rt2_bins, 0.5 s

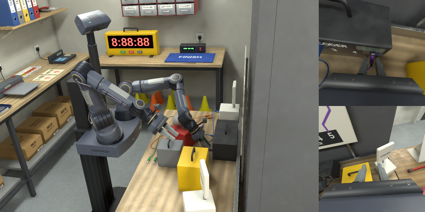R 505 -360 1151, 81 -14 -57, -17 -98 0, 32. L 629 -13 869, 63 -9 -78, -1 -99 10, 21. Base. Camera 811 -1607 1957, -25 86 -45, 97 24 -8

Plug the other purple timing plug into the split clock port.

0 128 128 128 128 128 128 181 123 154 173 128 123 147 182 128 128 128
